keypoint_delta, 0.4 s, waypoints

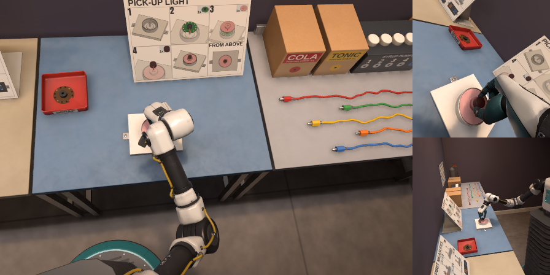R -54 1005 428, 0 100 -1, -59 1 81, 10, tips 14 29 124, 17 65 125, 7 44 65, -10 40 58, -21 40 53. Base. Camera 1075, 11 92 36, 99 -12 0

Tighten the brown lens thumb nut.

R500500499478500507521499497t503517495i501482494m500500497r499501498l500501499 B500500500
